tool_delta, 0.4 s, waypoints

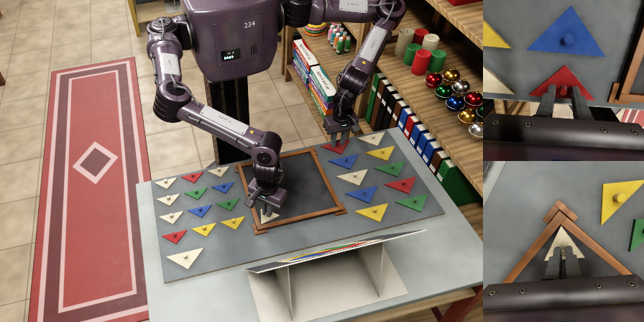R 26 1112 785, 0 100 0, -86 0 52, 6. L 293 1118 1086, 0 100 0, -97 0 -24, 24. Base. Camera 1153, -4 74 67, 100 5 0

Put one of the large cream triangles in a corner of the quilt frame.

R501500502500500500518 L500500502500500500483 B500500500
